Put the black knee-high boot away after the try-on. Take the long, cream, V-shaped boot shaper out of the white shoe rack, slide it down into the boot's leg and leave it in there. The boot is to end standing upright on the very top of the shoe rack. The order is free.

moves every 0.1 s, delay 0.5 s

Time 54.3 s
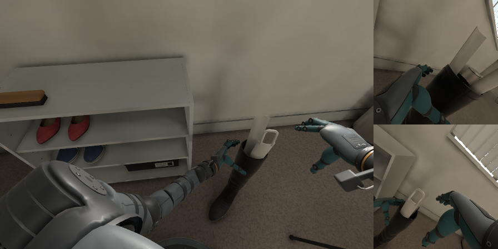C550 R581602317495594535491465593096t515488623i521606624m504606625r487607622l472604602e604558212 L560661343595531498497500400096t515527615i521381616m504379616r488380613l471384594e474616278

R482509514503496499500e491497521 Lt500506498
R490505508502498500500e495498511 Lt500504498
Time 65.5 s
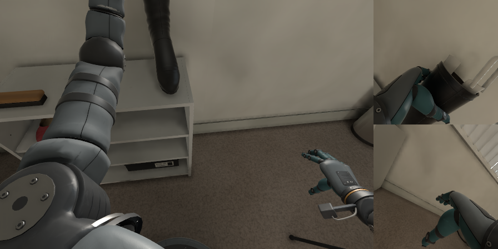C550 R600633311502591541505459591096t515488623i521606624m504606625r488607622l472604602e599577207 L474503421552528581584503445096t515514622i521394624m504395626r487397622l472399604e460544329

hold
hold
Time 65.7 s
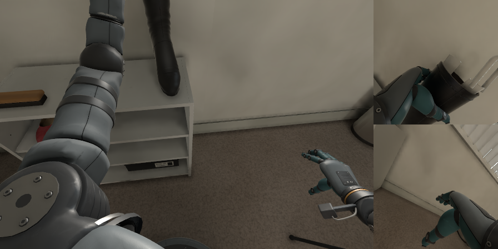C550 R600633311502591541505459591096t515488623i521606624m504606625r488607622l472604602e599577207 L474505420552528581584503445096t515514622i521394624m504395626r487397622l472399604e458547329

L501503499t500475504i498522504m501512501r501508502
Lt499492502i499507502m500504501r500503501
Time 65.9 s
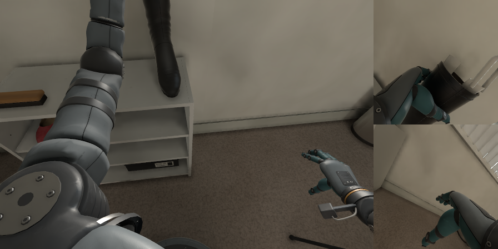C550 R600633311502591541505459591096t515488623i521606624m504606625r488607622l472604602e599577207 L474506420552527581584503445096t515514622i521394624m504395626r487397622l472399604e458548329

Lt499500500i500499500m500499500r500499500
Lt499501499i500499499m500499499r500499500l500498499
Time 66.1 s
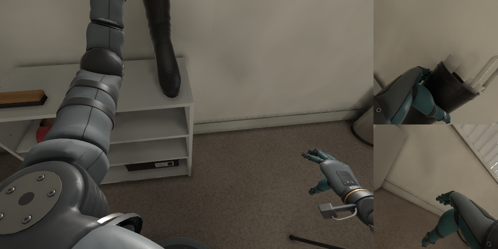C550 R600633312502591541505459591096t515488623i521606624m504606625r488607622l472604602e599577207 L474506420552527581584503445096t517514622i522394624m504395626r488397622l472399604e457549329

Lt499502499i500500499m500499499r500499500l500497498
Lt500502499i500498498m500498498r500498499l500497498
L501500499500500500500t500505498i500492495m500494497r500494497l500494496
